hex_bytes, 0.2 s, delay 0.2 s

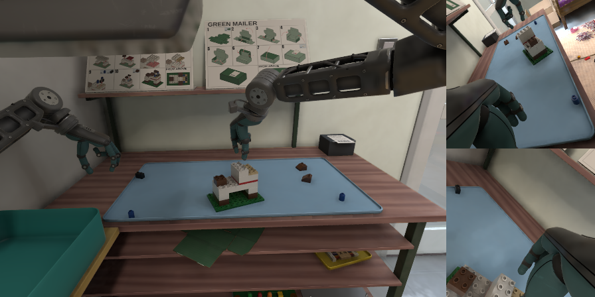R 44 240 635, 0 100 2, -36 -2 93, 24, tips 15 19 125, 15 72 126, 6 44 74, -10 40 66. L -373 273 613, 0 100 0, -93 0 -36, 43, tips 15 -18 124, 24 -76 125, 7 -76 125, -10 -40 66. Base. Camera 399, -1 34 94, 100 3 0

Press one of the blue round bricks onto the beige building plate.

6A793076D7577B988EEE87FC8197FF7FE81480A8008008008008008008008008008008008008D9800800800800800800800800800800800800800800800
